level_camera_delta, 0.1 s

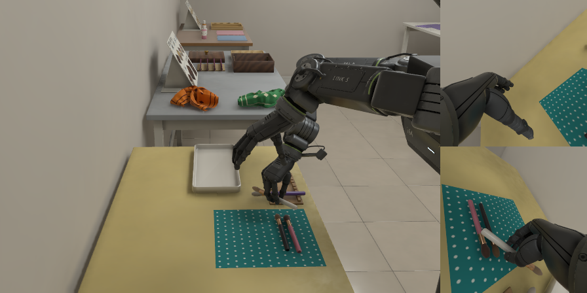R 159 601 1055, 1 100 1, -78 1 -62, 8, tips 12 26 105, 21 46 106, 5 48 105, -8 34 50, -18 34 45. L 88 394 849, 0 100 0, 100 0 3, 81, tips 13 10 103, 18 -89 104, 3 -89 105, -11 -90 102, -24 -88 86. Base. Camera 663, 0 39 92, 100 -1 0

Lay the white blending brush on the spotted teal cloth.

R493500465499526500492t501508498i499496499m500497499r500500500l500500501 L500500500500500500500 B500500500
